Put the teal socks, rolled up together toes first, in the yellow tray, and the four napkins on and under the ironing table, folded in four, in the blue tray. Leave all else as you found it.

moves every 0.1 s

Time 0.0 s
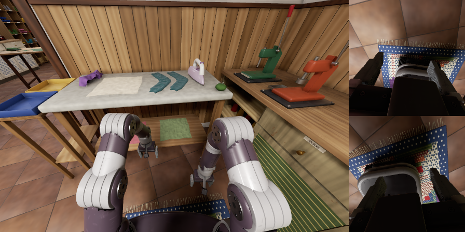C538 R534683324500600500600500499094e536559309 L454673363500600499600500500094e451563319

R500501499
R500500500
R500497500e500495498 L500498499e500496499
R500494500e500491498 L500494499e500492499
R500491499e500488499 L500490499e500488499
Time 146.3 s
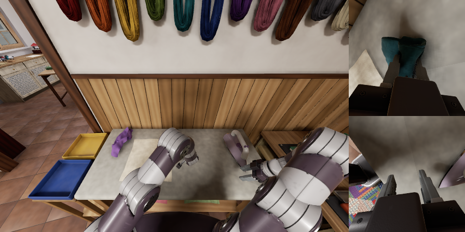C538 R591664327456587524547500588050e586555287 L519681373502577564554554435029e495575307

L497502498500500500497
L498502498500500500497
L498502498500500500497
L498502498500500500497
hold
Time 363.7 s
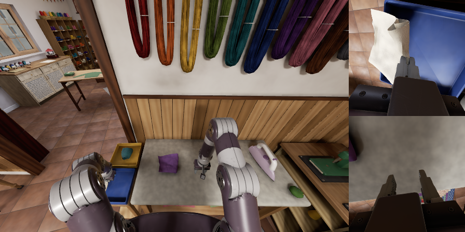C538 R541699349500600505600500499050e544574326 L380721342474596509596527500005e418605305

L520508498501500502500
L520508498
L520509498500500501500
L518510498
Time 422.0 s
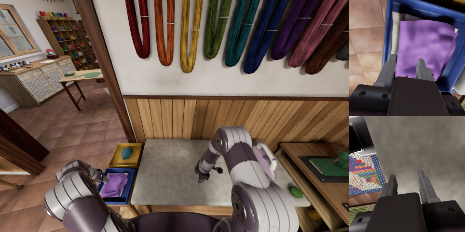C538 R538692336493600503500497600044e544569308 L371723342513598511599487500044e400614302

hold
hold
hold
L510488498500503502500
L518476498500507503500
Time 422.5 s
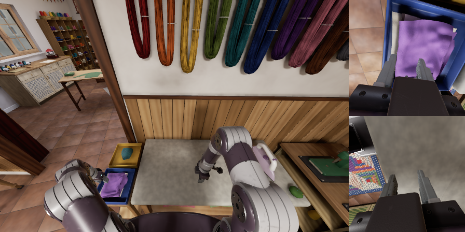C538 R538692336493600503500497600044e545569308 L372721341513599510599487498044e402611302

L522471498499508503500
L522471497499508503500
L521472498499508503500
L523474498499509502500
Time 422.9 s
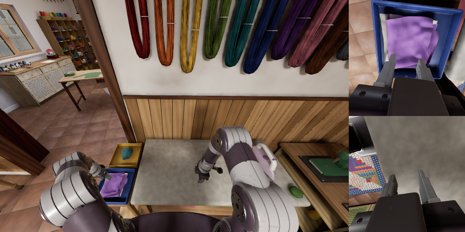C538 R537692336493600503500497600044e544569308 L380709341509599508599492486044e408597302

L530479497500513502500
L539484496500517502500
L544487496500518502500
L544488496500519501500
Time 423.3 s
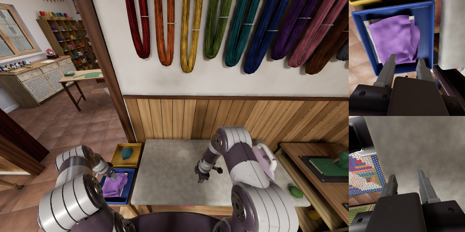C538 R538692336493600503500497600044e544569308 L395702340507600507594496465044e418587302

L544488496500519501500e522493501
L544488496501519501500
L544488496501519501500
L544488497500519501500
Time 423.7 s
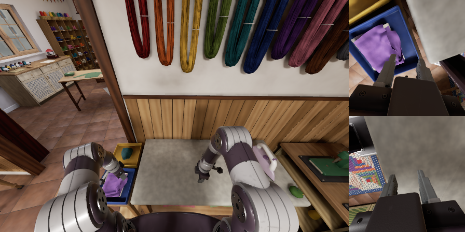C538 R537691336493600503500497600044e544569308 L413696339506600506580499440044e429580299

L544488496500519501500
L543488497500519501500
L541493497501519501500
L539497497501519500500
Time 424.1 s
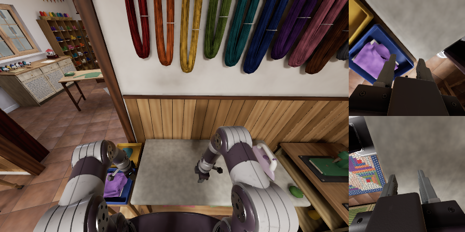C538 R537691336493600503500497600044e544569308 L428692338505600504563500423044e440575298

L537498497501519500500
L536498498501519500500
L537499497500518500500
L537499497500518499500
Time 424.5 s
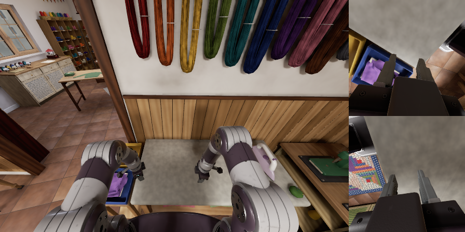C538 R537691336493600503500497600044e544569308 L445692338505600504537502407044e448574297

L537499498501519499500
L537499498501519500500
L537498497501519500500
L535498497501518500500
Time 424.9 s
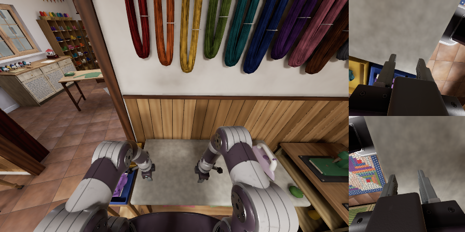C538 R537691336493600503500497600044e544569308 L460691337506600504509503400044e455573297

L523499498500511499500
L509500499500504499500
hold
L501500498
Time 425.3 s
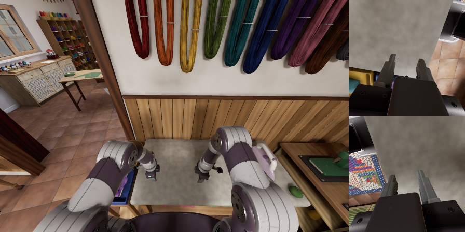C538 R537691336493600503500497600044e544569308 L465691337507600503499504400044e458574297

B499500500
B493499500
B481497500
B468495500
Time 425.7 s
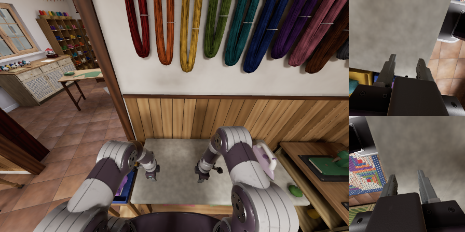C538 R537692335493600503500497600044e544569305 L466692335507600503499503400044e458573294

B456494500
B447493500
B441491500
B439491500
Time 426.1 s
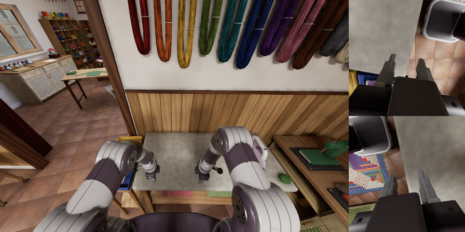C538 R537691336493600504500496600044e544568308 L466691336507600504499504400044e458573296

B439491500
B443492500
B451493500
B459494500
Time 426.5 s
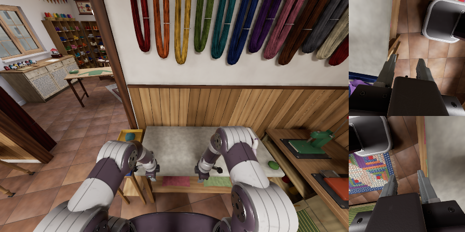C538 R537691337493600503500497600044e543569310 L465691338507600504499504400044e457574298

B471496500
B484498499
hold
hold
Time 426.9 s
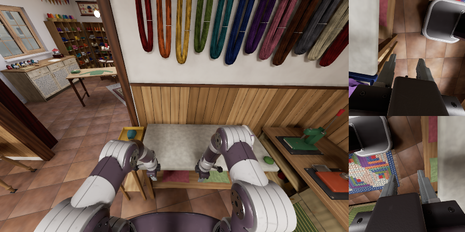C537 R540691341493600504500496600044e549570315 L468691341508600504499504400044e463575304

hold
hold
hold
L500499496
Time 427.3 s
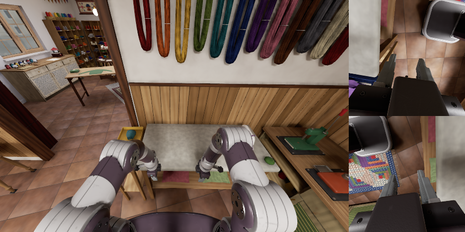C538 R540691339493600503500497600044e547570311 L468691339507600503499503400044e461575300

hold
hold
hold
hold
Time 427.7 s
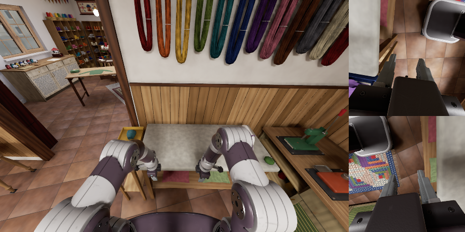C538 R540691339493600503500497600044e548570312 L468691340507600503499504400044e462575301

R502502498 L502501499
R501504497 L501503498
R501508497e490504501 L501506498e492507500
R502512498e491508501 L502510499e492511499
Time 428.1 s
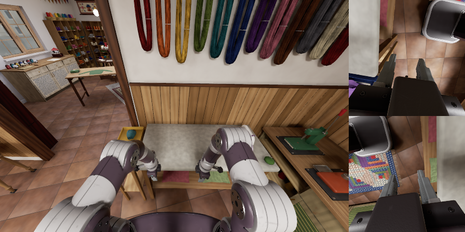C538 R540692339493600503500497600044e548571313 L468692340507600504499504400044e462575302

R503515499e491511501 L502513500e493515499
R502517499e491513501 L502516500e493517500
R502520498e491516502 L502519499e493519501
R502523498e491519503 L502522499e493521502
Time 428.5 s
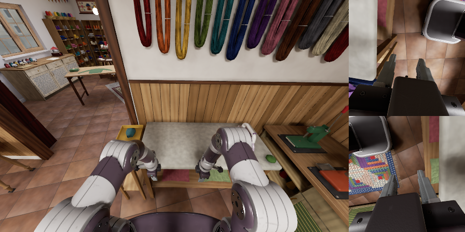C538 R540692339493600503500497600044e548571312 L468692339507600504499504400044e461575301

R502526498e491522504 L502525499e493524502
R502526498e491522503 L501525499e493525501
R502525498e491521502 L501524499e493524501
R502525498e491521502 L502523499e493524501
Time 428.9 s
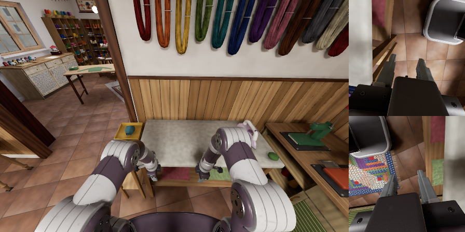C538 R540693339493600503500497600044e547572313 L468693339507600503499504400044e461576302

R501523498e491520501 L502522499e493523500
R501524498e491520502 L502522500e493523500
R502524498e491520502 L501522500e493523500
R502523499e492519502 L501522499e493523500
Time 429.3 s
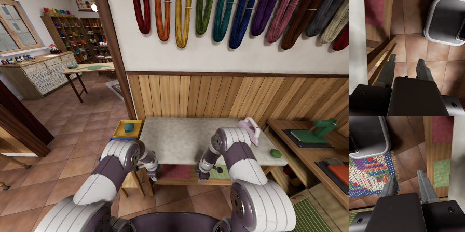C538 R539693339493600503500497600044e547572313 L468693340507600504499504400044e461576302

R502523499e492520502 L502522499e493523500
R502524498e491520502 L502523499e493524500
R502525498e492521502 L502523499e493524500
R502525498e492521502 L501523500e493524501
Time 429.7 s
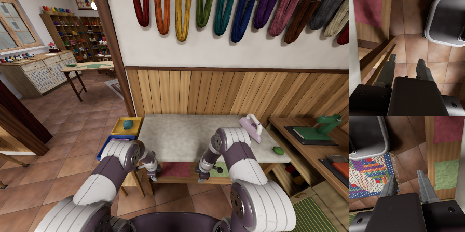C538 R539693339493600503500497600044e547572313 L468693339507600504499504400044e461576302

R502523498e492519501 L501522500e493523500
R501523499e492520502 L502522499e493523500
R501523499e492519502 L502521499e494522500
R502522498e492518502 L501521499e493522500
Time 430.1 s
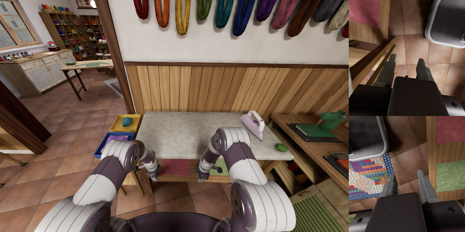C538 R539693339493600503500497600044e547572313 L468693339507600504499504400044e461576302

R502521498e492517501 L501520499e493521500
R502521498e492517501 L502520500e494521500
R501524498e492520502 L502522500e494523501
R501523499e492519502 L501522499e494522500
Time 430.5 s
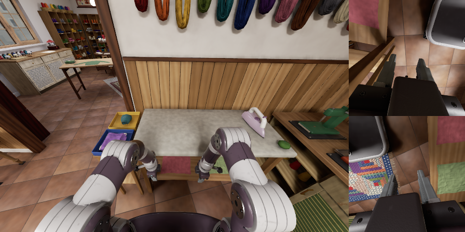C538 R539693339493600503500497600044e547572313 L468693340507600504499504400044e461576302

R502522499e492518502 L501521499e494521500
R502522498e493518502 L501521499e494521501
R502522498e493518502 L502521499e494521500
R501521499e492517501 L502520500e494521500
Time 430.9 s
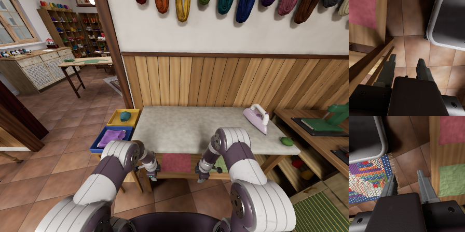C538 R539693339493600503500497600044e546572313 L467693339507600503499504400044e460576302

R501522499e492518502 L501520500e494521500
R502522498e493518502 L501520499e494521500
R502522498e493518502 L502520499e494521500
R502521498e493518502 L502520499e494521500
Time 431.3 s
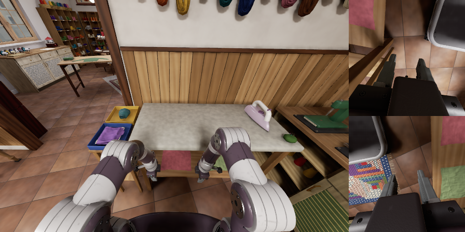C538 R539693339493600503500497600044e546572313 L467693339507600504499504400044e460576302

R501520499e493516501 L501519500e494520500
R501520499e493516501 L501519500e494520500
R501522498e493518502 L501520499e494521500
R502522498e493518502 L501521499e495521500
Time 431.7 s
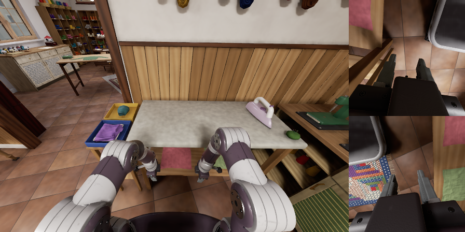C538 R539693339493600503500497600044e546572313 L467693339507600504499504400044e460576302

R502521499e493518502 L501520500e495521501
R502520499e493516501 L502519500e495520500
R501521498e493517502 L502520499e495520500
R501520498e493516502 L501519499e495519500
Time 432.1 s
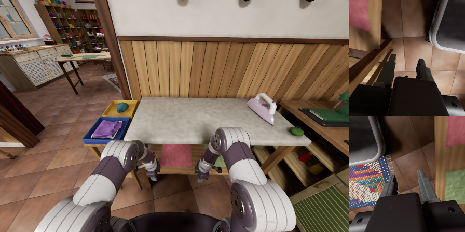C538 R539693339493600503500497600044e546572313 L467693340507600504499504400044e460576302

R501519499e493515501 L501518499e494518500
R502518499e494514501 L501516500e495518499
R502515498e494512500 L501514500e495516498
R501512498e494509499 L501511499e494514497
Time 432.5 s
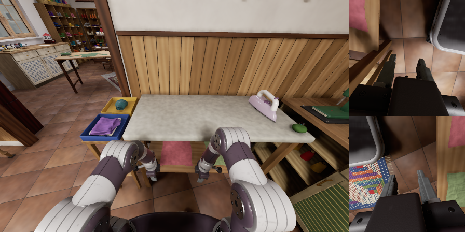C538 R539693339493600503500497600044e546571313 L467693340507600504499504400044e460576302

R501509498e494506500 L501508499e494510498
R501506499e494503501 Le495505500
Re494501501 L502502500
hold
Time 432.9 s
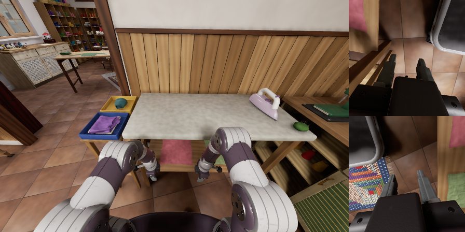C538 R538692339493600503500497600044e546571312 L467691340507600504499504400044e460575301

hold
hold
R502503498 L501502500
R502507498e495502503 L501505500e495505501
R501511499e494507503 L501510499e495510500
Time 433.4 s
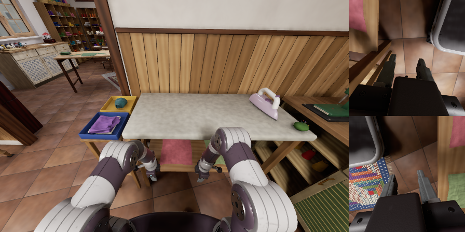C538 R539692339493600503500497600044e546571312 L467692340507600504499504400044e460575301

R501516499e494512502 L501515499e495515501
R501520499e494516503 L501519499e495518502
R502521499e494517503 L501520500e495519502
R502521499e494517503 L501520500e495519502
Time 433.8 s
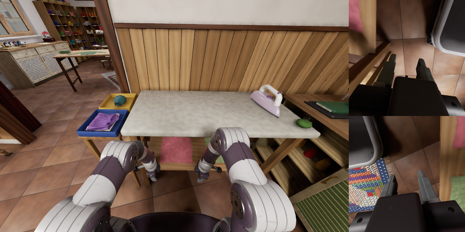C538 R539693339493600503500497600044e545571313 L467693340507600504499504400044e460575302

R501519498e494515502 L501517499e495518500
R501519498e494515502 L501517499e495518500
R501518498e494514501 L501517499e495518500
R501519499e494515501 L501518500e496518500
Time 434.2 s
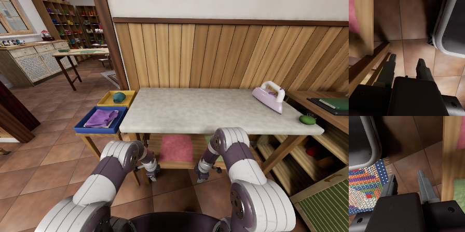C538 R538693339493600503500497600044e545571313 L467693339507600504499504400044e459575302

R501519499e494515501 L502518500e496518500
R501519499e495515502 L502518500e496518500
R502519498e495515502 L501518499e495518500
R502518498e495514501 L501517499e495517500
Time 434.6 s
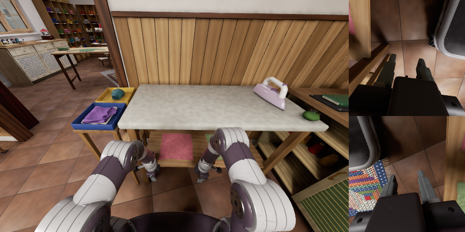C538 R538694339493600503500497600044e545571313 L467694340507600503499504400044e459575302

R501517499e495513501 L501516499e495517500
R501518499e494514502 L501517500e496517500
R501519498e495514502 L501517500e495518500
R501518499e495514501 L501516499e496517500
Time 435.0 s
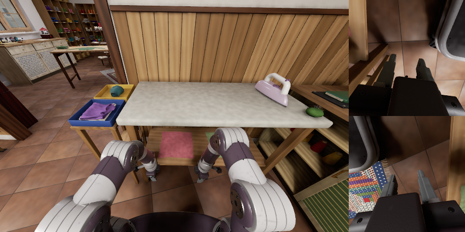C538 R538694339493600503500497600044e545571313 L467694340507600503499504400044e459576302

R501516499e495513501 L501515499e496516499
R501518498e495514502 L501517500e496517500
R501518498e495514502 L501517500e496517501
R501517499e495513501 L501515500e496516500
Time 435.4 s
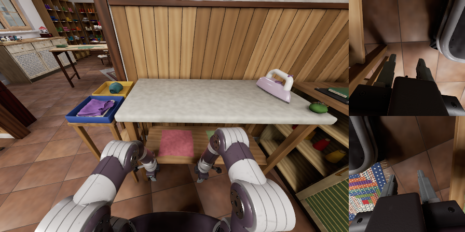C538 R538694339493600503500497600044e545572313 L467694340507600504499504400044e459576302

R501517499e495514502 L501516499e496517500
R501517499e495513502 L501516499e496517500
R501516499e495512501 L501515500e496516500
R501517499e495513501 L501515500e496516500
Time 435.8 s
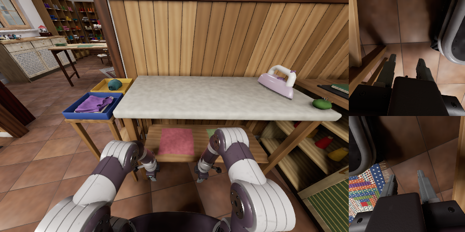C538 R538694339493600503500497600044e545571313 L467693340507600504499504400044e459576302

R501518498e495514501 L501516500e496517500
R502517498e496513501 L501516500e496517500
R502516499e496513501 L501516499e496516500
R501517499e495513502 L501516499e496516500
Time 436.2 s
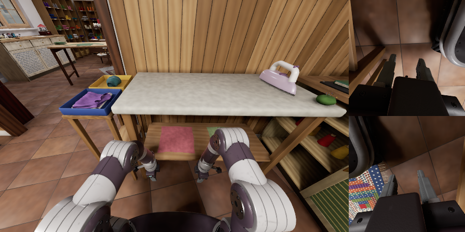C538 R538693339493600503500497600044e545571313 L467693340507600504499504400044e459576302

R501517499e495513502 L501516500e496516500
R501517499e495513502 L501515500e496516500
R501516499e495512501 L501514500e496515500
R501516499e495512501 L501514500e496515500
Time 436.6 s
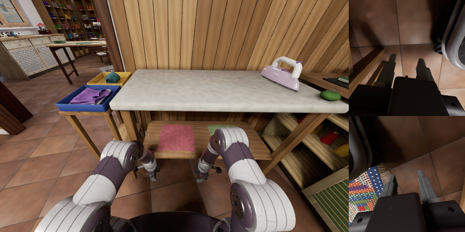C538 R538694339493600503500497600044e544572313 L467693340507600504499504400044e459576302

R501514499e496511500 L501513499e496515499
R501511498e496508499 L500510499e495513497
R501506498e496503499 L500505500e496507498
Re496500500 Le496503500
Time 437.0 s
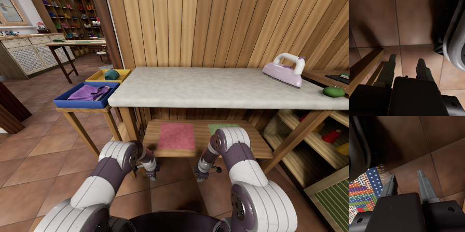C538 R538692339493600503500497600044e544571312 L466692340507600504499504400044e458576301

hold
hold
R500500512 L505500512500500501500
R499499524500500499500 L508499524500500502500
R498499530 L508498530499500503500
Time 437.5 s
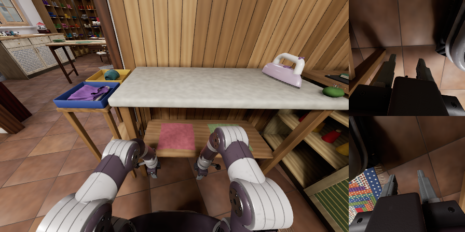C538 R538692345494600503500497600044e544572315 L468692345506600503499503400044e460577304

R498498530500500499500 L508498529
R498497529 L508498529500499502500
R498497529500500499503 L508498529500499503500
R498497529500500499500 L508498529500500503500
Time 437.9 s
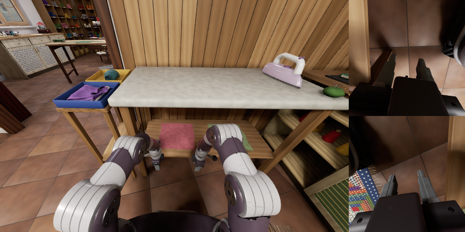C538 R536690357495600502500498600046e543574320 L471691358502600502500502400044e462581311

R499498530500500499500 L508498530
R500500530 L505500530501500501500
R500501531 L501501531
R500502531 L500502531
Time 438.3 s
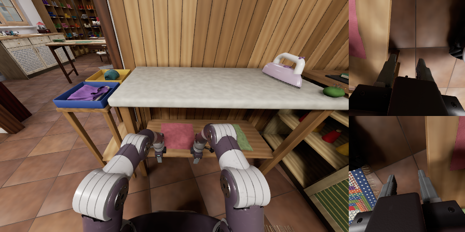C538 R536689371496600502500498600047e542579325 L473690371500600502500502400044e464587319

R500502532 L500502531
R501502531 L500502531
R501502531 L500501531e496518520
R500502531 L500501531
